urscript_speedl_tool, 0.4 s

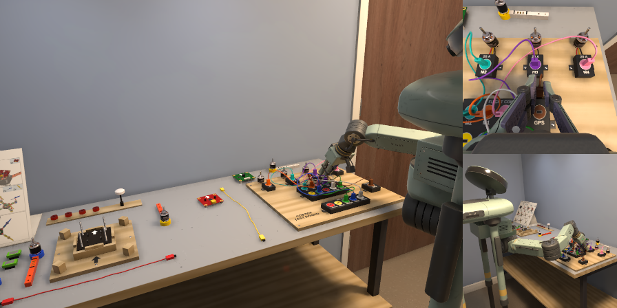R 357 484 1176, -22 81 55, 93 0 38, 13. Base. Camera 539, -1 31 95, 100 5 0

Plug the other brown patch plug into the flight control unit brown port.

speedl(in_tool([-0.005, 0.001, -0.002, 0.00, -1.21, 0.00]), a=5)
rq_move(233)
set_base([0.000, 0.000, 0.000])
